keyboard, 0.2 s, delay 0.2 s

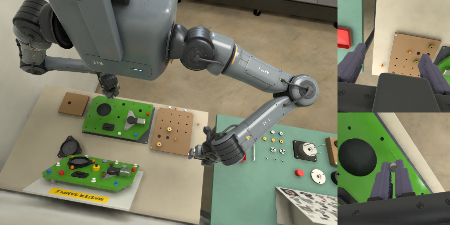R -296 1015 551, -15 98 12, 58 -1 81, 12. L 189 815 140, 0 100 0, -99 0 17, 94. Base. Camera 1135, 5 92 40, 100 -5 0

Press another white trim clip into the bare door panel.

R> a10 f14 w2 e1 x11
